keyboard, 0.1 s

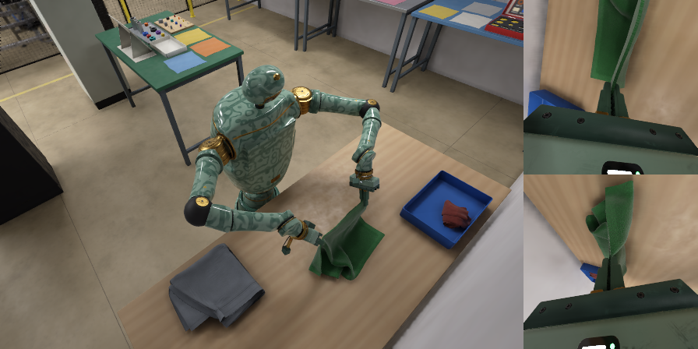R 155 1008 536, 61 79 7, -65 45 62, 2. L 369 1028 722, 9 89 -44, -66 39 65, 3. Base. Camera 1975, -5 75 66, 100 6 0

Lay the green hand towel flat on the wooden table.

R> a7 f7 w7 x1 L> a7 f7 w8 x3
